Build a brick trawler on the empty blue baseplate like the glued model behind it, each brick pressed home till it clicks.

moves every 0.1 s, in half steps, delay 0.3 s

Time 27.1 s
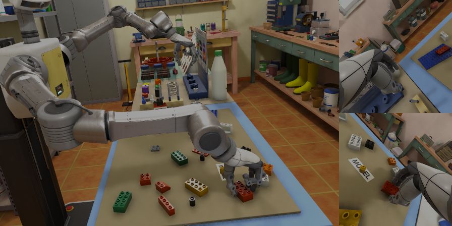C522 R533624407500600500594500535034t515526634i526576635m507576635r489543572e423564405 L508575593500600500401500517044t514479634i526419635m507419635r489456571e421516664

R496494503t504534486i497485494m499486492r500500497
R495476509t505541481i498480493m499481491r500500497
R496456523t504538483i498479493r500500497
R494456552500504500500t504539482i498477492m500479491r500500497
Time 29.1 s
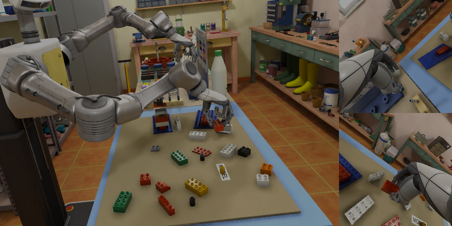C522 R529610487500600500600500504025t515531633i527572635m508573635r489547560e438569421 L508575593500600500401500517044t514479634i526419635m507419635r489456571e421516664

R492502611500512500500t505540481e540514595
R492506611500512500500t505539482e537510599
R491508607500512500500t505539482e531508598
R491510603500512500500t505539481e525508599
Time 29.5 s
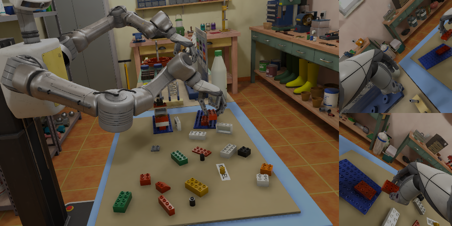C522 R527610512500600500600500494025t515531633i527572635m508573635r489547560e448571438 L508575593500600499401500517044t514479634i526419635m507419635r489456571e421516664

R491512595502512500500t505540481e518508596
R493516570500508498500t505539482
R495520541500504498500t505539482
R497514517t505539482
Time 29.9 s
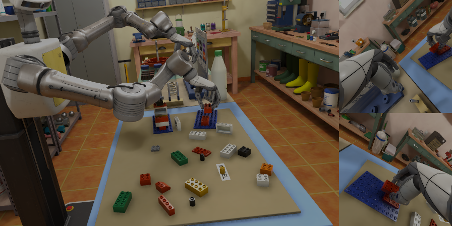C522 R526612535499600500599501485025t515531633i527572635m508573635r489547560e455573460 L508575594500600499401500517044t514479634i526419635m507419635r489456571e421516664

Rt505539482
Rt505539482
Rt505539482
Rt505539482
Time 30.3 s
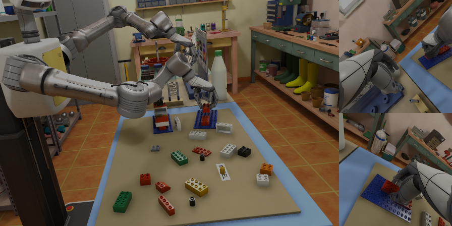C522 R526615544500600500598500481025t515531633i527572635m508573635r489547560e456575470 L508575594500600499401500517044t514479634i526419635m507419635r489456571e421516664

Rt505539482
Rt505539482
Rt505539482
Rt505539482
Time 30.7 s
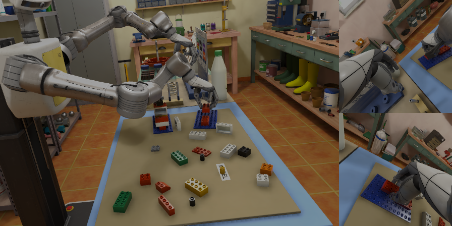C522 R526615544500600500598500482025t515531633i527572635m508573635r489547560e456575470 L508575594500600499401500517044t514479634i526419635m507419635r489456571e421516664

Rt505539482
R497498496t505539482
R497500494t505539482
Rt505539482
R499498496t505539482
Rt505539482
Rt505539481
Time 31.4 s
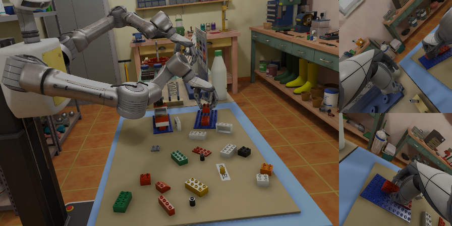C522 R525616543500600500598500482025t515531633i527572635m508573635r489547560e456575470 L508575594500600499401500517044t514479634i526419635m507419635r489456571e421516664

R497498496500502500500t505539481
R497498492500504500500t505539482
R496498490500504500500t505539482
Rt505539482
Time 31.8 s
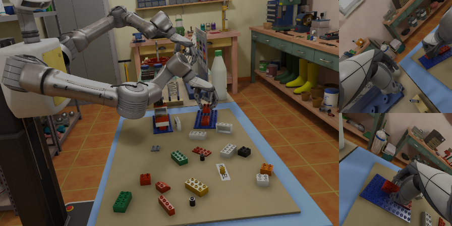C522 R526616543500600500598500481025t515531633i527572635m508573635r489547560e456575470 L508575594500600499401500517044t514479634i526419635m507419635r489456571e421516664

R497498496t505539482
Rt505539482
Rt505539482
Rt505539482
Rt505539482
R498500498t505539482
R496506499t505539482
R496512499t505539482
R496516499t505539482
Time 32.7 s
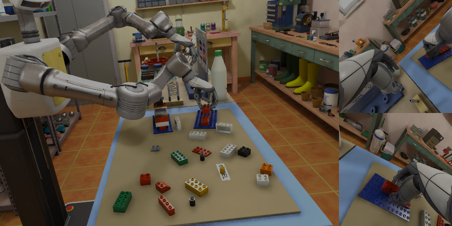C522 R525616542500600500598500479025t515531633i527572635m508573635r489547560e456576469 L508575594500600499401500517044t514479634i526419635m507419635r489456571e421516664

R497516496t506539482
R497514494t506539482
R497512494t506539482
R497510496t506539482
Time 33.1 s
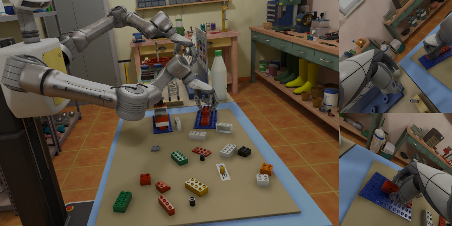C522 R525618542500600500598500479025t515531633i527572635m508573635r489547560e455577469 L508575594500600499401500517044t514479634i526419635m507419635r489456571e421516664

R498508498t506539482
R498504498t506539482
Rt506540482
Rt506539482
